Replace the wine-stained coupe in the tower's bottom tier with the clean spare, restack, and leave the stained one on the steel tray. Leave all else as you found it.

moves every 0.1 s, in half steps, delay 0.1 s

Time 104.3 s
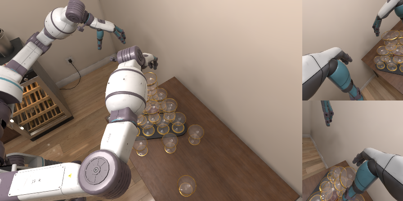C554 R471686426500600500545500589110t522493653i530623655m506623655e452635287 L421676482500600500405500470119t521513652i530370654m506370654e301680501

R502506498
R504516497
R504530499
R502538502
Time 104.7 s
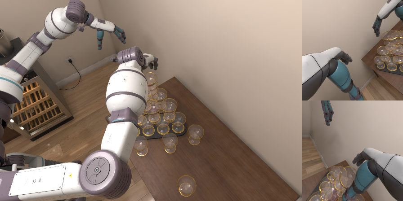C554 R472687426500600500545500589110t522493653i530623655m506623655e452636287 L421676482500600500405500470119t521513652i530370654m506370654e301680501

R502534502
R502524500
R500512500
hold
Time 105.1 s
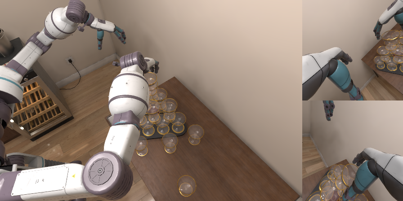C554 R472694426500600500545500589110t522493653i530623655m506623655e453639287 L421676482500600500405500470119t521513652i530370654m506370654e301680501

hold
hold
Rt500502500i500499500m500499500
Rt500505500i500495500m500496500
Rt500508500i500492500m500492500
